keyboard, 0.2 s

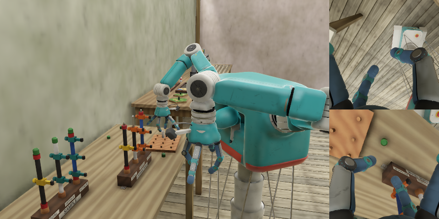R -22 559 1561, 0 100 0, -50 0 -87, 37, tips 0 -25 123, 96 0 108, 0 25 123, -96 0 109. L 90 361 705, 0 100 0, -92 0 40, 30, tips 0 22 123, 96 0 109, 0 -22 123, -96 0 108. Base. Camera 728, -1 28 96, 100 2 0

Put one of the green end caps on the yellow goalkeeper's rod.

R> f48
